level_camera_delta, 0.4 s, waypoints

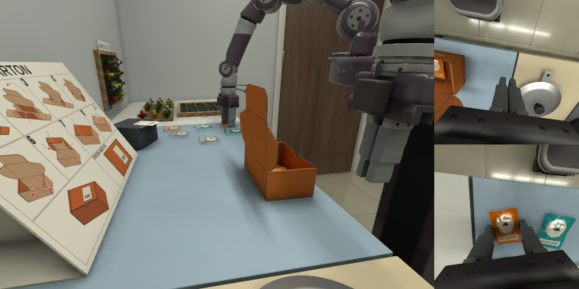R 44 246 961, 0 100 0, 44 0 -90, 49. L 205 137 274, -7 100 -2, 15 -1 -99, 6. Base. Camera 258, -1 34 94, 100 2 0

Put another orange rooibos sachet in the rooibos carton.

R502450487499500500494 L500500500500500500502 B500500500
